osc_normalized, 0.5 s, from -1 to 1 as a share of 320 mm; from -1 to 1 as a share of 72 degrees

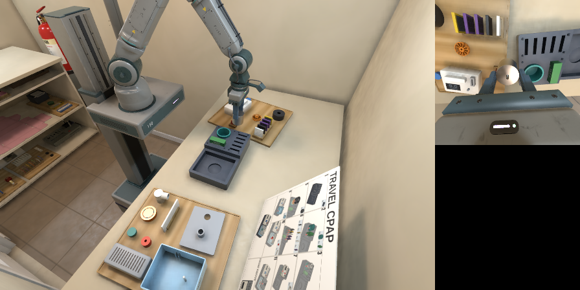R 500 126 131, 0 0 -100, 1 -100 0, 49. Base. Camera 749 -572 679, -32 63 -71, 90 43 -2

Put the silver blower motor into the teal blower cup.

[-0.089, -0.207, -0.006, 0.000, 0.000, 0.000, 0.19, 0.000, 0.000, 0.000]
